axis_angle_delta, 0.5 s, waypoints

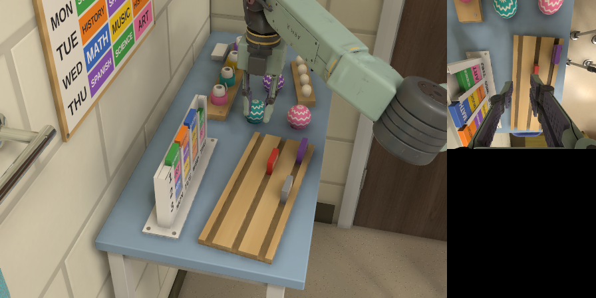R 671 108 147, 1 1 -100, -99 -11 -1, 29. Base. Camera 393 966 757, 30 -72 -62, -92 -39 1

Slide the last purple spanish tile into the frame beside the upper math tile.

position: -8.6 -5.5 -6.3; rotation: -0.08 0.12 -0.99 3.4
